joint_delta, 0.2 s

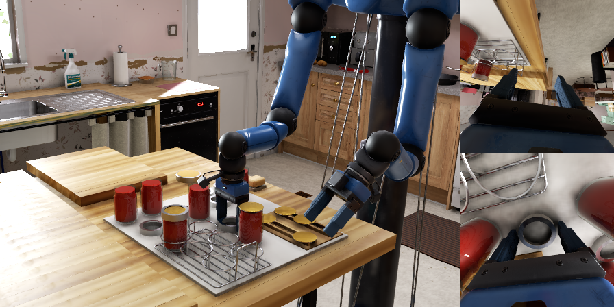R joints -20 26 72 0 -98 -156, 557 -37 26, 0 0 -100, -5 -100 0, 80. L joints 20 8 110 25 -83 -34, 584 301 152, 65 -21 -73, 32 95 0, 77. Torso joints 835. Base. Camera 1476 1027 669, -62 -72 -30, -76 65 1

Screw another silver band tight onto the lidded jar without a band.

R500497501499506500483 B500500500
